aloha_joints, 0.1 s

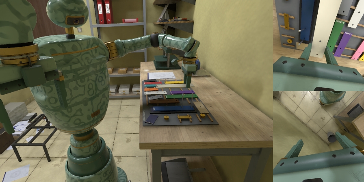R joints 134 67 -100 113 164 -136 99, 386 -334 283, 0 0 -100, 0 100 0, 110. L joints 113 58 -107 90 132 -106 96, 507 375 135, -2 1 -100, -54 84 2, 44. Torso joints 335. Base. Camera 753 -461 463, -53 75 -40, 82 56 -5
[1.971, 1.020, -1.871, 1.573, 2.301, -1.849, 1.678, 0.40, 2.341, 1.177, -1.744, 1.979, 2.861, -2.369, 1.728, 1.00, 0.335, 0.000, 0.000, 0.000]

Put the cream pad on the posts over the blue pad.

[1.947, 0.905, -1.861, 1.535, 2.302, -1.812, 1.732, 0.32, 2.341, 1.177, -1.744, 1.980, 2.862, -2.368, 1.728, 1.00, 0.335, 0.000, 0.000, 0.000]
